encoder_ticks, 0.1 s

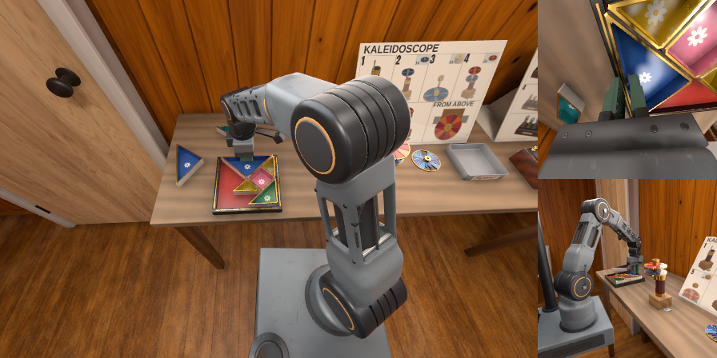R joints -33 23 102 0 55 -60, 438 246 38, 0 -1 -100, -100 -6 0, 12. Torso joints 353. Base. Head 1 57. Camera 10 168 568, 54 1 -84, 2 -100 0
1670,2312,3209,2044,2676,1365,12,353,0,0,2048,2061,2698

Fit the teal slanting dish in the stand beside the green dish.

1671,2301,3197,2044,2699,1364,15,353,0,0,2048,2061,2698
